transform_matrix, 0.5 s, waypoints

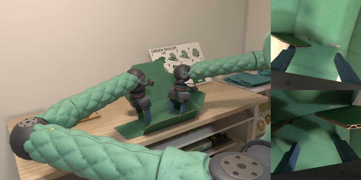R 753 -146 16, 0 21 -98, -100 0 0, 70. L 756 45 59, 16 -26 -95, -99 -2 -16, 80. Base. Camera -190 614 566, 82 -46 -33, -51 -86 -5
right matrix: -0.001 -1.000 0.000 0.753 -0.979 0.001 0.206 -0.146 -0.206 0.000 -0.979 0.016; gripper: 0.070
left matrix: -0.021 -0.987 0.159 0.756 -0.967 -0.021 -0.255 0.045 0.255 -0.159 -0.954 0.059; gripper: 0.080
base: 0.000 0.000 0.000

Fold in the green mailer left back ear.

right matrix: 0.000 -1.000 0.000 0.753 -0.979 0.000 0.206 -0.147 -0.206 0.000 -0.979 0.007
left matrix: -0.012 -0.986 0.169 0.785 -0.994 -0.007 -0.110 -0.015 0.109 -0.169 -0.980 0.048
base: 0.000 0.000 0.001
